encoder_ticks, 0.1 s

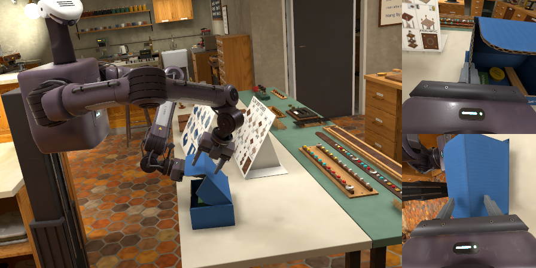R joints 98 18 -115 73 -69 49 60, 474 -46 200, -46 34 -82, 88 2 -48, 71. L joints 84 15 -144 114 -30 -95 172, 450 106 102, 94 1 -35, 2 -100 0, 2. Torso joints 859. Base. Camera 525 -1221 687, -4 95 -30, 99 1 -11
3169,2257,735,2875,1261,2605,2728,71,3005,2218,409,3348,1704,966,4005,2,859,0,0,2048

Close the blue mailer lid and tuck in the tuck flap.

3154,2278,747,2905,1277,2568,2741,64,3005,2216,407,3347,1706,963,4009,0,859,0,0,2048
